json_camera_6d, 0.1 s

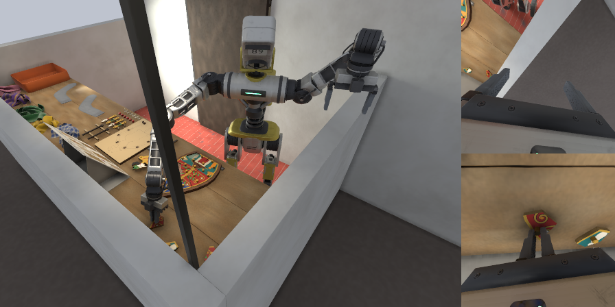R -336 292 1082, -12 90 43, 90 28 -33, 11. L 379 -152 808, 1 75 66, 98 13 -16, 110. Base. Camera 960, -1 -75 -66
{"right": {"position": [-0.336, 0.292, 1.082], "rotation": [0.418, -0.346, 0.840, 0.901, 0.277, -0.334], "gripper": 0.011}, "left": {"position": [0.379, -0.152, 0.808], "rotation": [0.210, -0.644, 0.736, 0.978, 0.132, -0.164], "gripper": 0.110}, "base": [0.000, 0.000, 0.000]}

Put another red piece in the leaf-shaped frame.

{"right": {"position": [-0.336, 0.290, 1.081], "rotation": [0.417, -0.346, 0.840, 0.901, 0.278, -0.333], "gripper": 0.000}, "left": {"position": [0.379, -0.152, 0.808], "rotation": [0.210, -0.644, 0.735, 0.978, 0.132, -0.163], "gripper": 0.110}, "base": [0.000, 0.000, 0.000]}
